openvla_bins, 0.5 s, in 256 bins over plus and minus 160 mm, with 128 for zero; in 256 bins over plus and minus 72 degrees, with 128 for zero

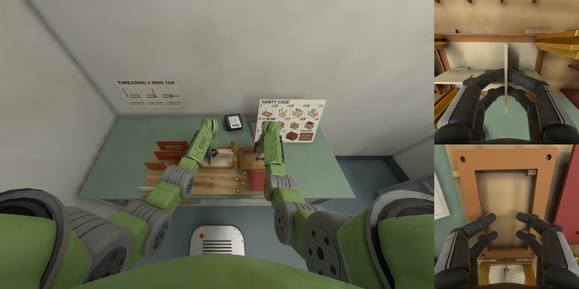R 268 66 924, 0 56 83, 0 83 -56, 34, tips 19 -25 146, 18 25 147, -18 25 146, -18 -25 146. L -38 52 913, 1 55 84, -100 -1 2, 0, tips 18 5 145, 18 -8 146, -18 -7 146, -18 6 146. Base. Head 0 56. Camera 870, 0 -56 -83

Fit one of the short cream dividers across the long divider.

128 128 128 128 128 128 69 128 128 128 128 128 128 128 128 128 128 128 128 128 131 132 128 128 128 0 128 130 130 128 125 131 128 125 131 128 131 131 128 128 128 128 128
